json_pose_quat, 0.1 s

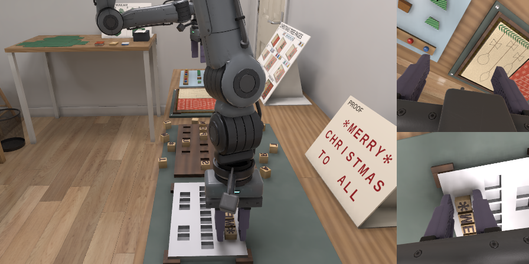R 99 -668 38, 0 0 -100, -94 35 0, 30. L 395 242 148, 0 0 -100, 0 -100 0, 94. Base. Camera -122 -1081 465, 32 84 -43, 93 -36 -1
{"right": {"position": [0.099, -0.668, 0.038], "rotation": [0.001, -0.571, 0.821, 0.000], "gripper": 0.030}, "left": {"position": [0.395, 0.242, 0.148], "rotation": [0.000, 1.000, 0.000, 0.000], "gripper": 0.094}, "base": [0.000, 0.000, 0.000]}

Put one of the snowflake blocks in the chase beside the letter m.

{"right": {"position": [0.099, -0.668, 0.039], "gripper": 0.036}}
